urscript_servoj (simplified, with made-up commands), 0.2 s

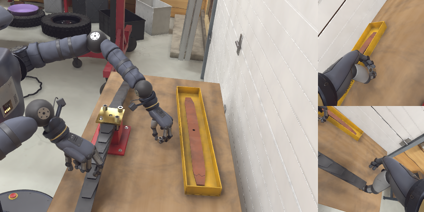R joints 96 70 -73 121 -105 85 -129, 493 -287 200, 0 0 -100, 100 0 0, 61, tips 15 9 125, 24 85 126, 6 85 126, -10 40 66, -22 39 60. L joints 107 20 -126 70 100 -34 26, 699 86 58, 0 0 -100, -90 43 0, 11, tips 16 -32 124, 23 -57 125, 6 -60 125, -9 -40 59, -21 -40 54. Torso joints 596. Base. Camera 731 -982 892, -4 85 -53, 99 10 8
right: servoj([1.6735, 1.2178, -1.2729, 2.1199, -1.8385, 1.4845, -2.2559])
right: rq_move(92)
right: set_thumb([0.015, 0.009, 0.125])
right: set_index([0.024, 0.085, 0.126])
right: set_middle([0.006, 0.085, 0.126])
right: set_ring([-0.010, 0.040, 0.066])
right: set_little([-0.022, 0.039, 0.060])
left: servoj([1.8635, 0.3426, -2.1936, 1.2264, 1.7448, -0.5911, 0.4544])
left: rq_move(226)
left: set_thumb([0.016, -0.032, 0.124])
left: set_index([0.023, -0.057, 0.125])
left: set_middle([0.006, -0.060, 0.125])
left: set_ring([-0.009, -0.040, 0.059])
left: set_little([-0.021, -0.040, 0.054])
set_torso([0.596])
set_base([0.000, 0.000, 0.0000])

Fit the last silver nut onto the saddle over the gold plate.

right: servoj([1.6752, 1.2162, -1.2721, 2.1176, -1.8369, 1.4866, -2.2571])
right: set_little([-0.021, 0.039, 0.059])
left: servoj([1.9715, 0.3315, -2.2265, 1.3679, 1.5191, -0.7135, 0.9589])
left: rq_move(255)
left: set_thumb([0.016, -0.048, 0.119])
left: set_index([0.022, -0.051, 0.123])
left: set_middle([0.006, -0.050, 0.121])
left: set_ring([-0.010, -0.040, 0.058])
left: set_little([-0.021, -0.041, 0.052])
set_torso([0.594])
set_base([0.000, 0.000, 0.0003])
